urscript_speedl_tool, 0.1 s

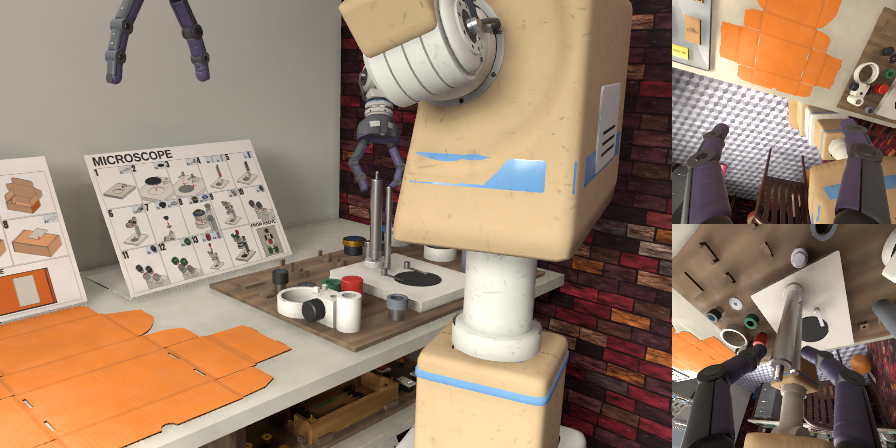R 89 250 1353, -2 91 -41, 97 12 21, 39, tips 0 -28 146, 0 28 147. L -207 13 805, 0 100 0, 48 0 88, 126, tips 0 75 146, 0 -74 147. Base. Camera 452, 0 24 97, 100 -1 0

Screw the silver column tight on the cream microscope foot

speedl(in_tool([-0.006, -0.003, -0.022, -0.12, 0.26, -0.92]), a=5) # right
rq_move(175) # right
set_thumb([0.000, 0.000, 0.000]) # right
set_index([0.000, 0.000, 0.000]) # right
speedl(in_tool([0.000, 0.000, 0.000, 0.00, 0.00, 0.00]), a=5) # left
rq_move(0) # left
set_thumb([0.000, 0.000, 0.000]) # left
set_index([0.000, 0.000, 0.000]) # left
set_base([0.000, 0.000, 0.00])
